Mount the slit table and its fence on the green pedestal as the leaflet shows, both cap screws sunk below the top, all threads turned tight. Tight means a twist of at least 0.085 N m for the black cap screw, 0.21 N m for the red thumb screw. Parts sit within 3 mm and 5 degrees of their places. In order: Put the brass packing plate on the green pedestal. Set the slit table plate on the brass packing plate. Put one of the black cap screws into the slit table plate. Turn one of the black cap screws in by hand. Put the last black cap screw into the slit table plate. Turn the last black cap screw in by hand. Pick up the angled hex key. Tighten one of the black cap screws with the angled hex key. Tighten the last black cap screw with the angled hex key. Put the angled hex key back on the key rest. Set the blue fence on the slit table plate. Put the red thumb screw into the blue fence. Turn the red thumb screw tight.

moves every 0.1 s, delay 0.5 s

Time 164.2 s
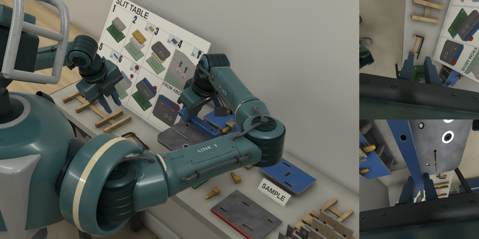C539 R504739547474593527428500431019e538683460 L454734553525595521573467560022e370706559

R502505499
R501506500
R501506500
R500505500
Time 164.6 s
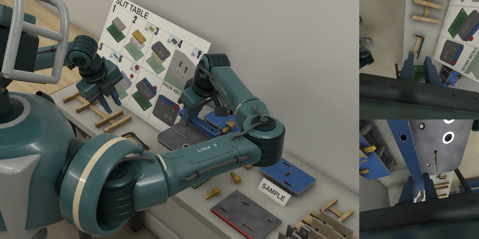C539 R505740546474593526428499430019e538683460 L454734553525595521573467560022e370706559

R500505500
R500505500
R500506500
R500507500
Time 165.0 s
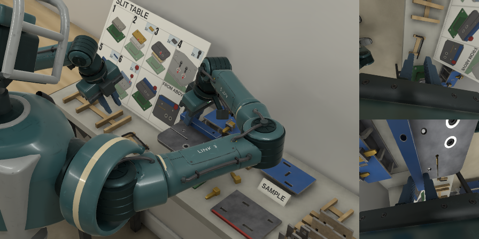C539 R506742546474593525428499431019e538684460 L454734553525595521573467560022e370706559

R501509500
R500497501
hold
hold
